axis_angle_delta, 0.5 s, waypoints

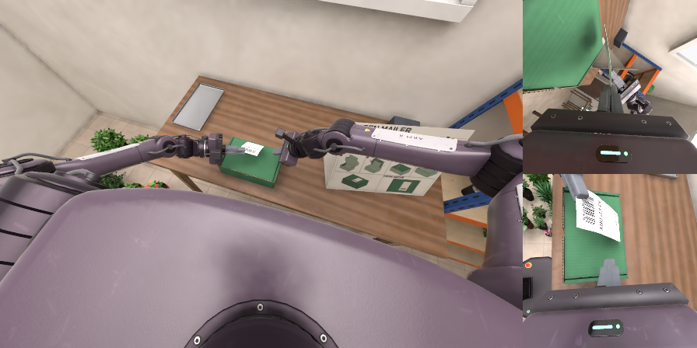R 475 65 970, 22 55 -80, 97 -4 24, 0. L 434 191 987, 33 -92 -19, 47 -2 88, 0. Base. Camera 113 18 1558, 40 12 -91, 28 -96 0

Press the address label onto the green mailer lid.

right position: 0.3 0.0 -0.1; rotation: -0.69 0.65 -0.33 0.1
left position: 0.3 0.1 -0.1; rotation: -0.30 0.87 0.39 0.1; gripper: 0.0
base: 0.0 0.0 0.0
